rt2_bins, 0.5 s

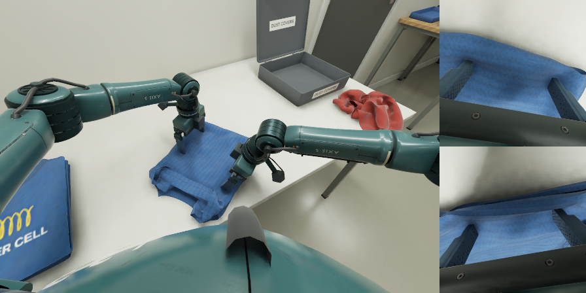R 446 0 823, 14 36 -92, -93 38 0, 109. L 568 152 823, 1 1 -100, 92 -39 0, 110. Base. Head 6 49. Camera 106 8 1323, 66 7 -75, 10 -99 0

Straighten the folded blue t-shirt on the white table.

0 136 116 127 128 128 153 1 120 127 128 128 128 152 0 128 128 128 128 128
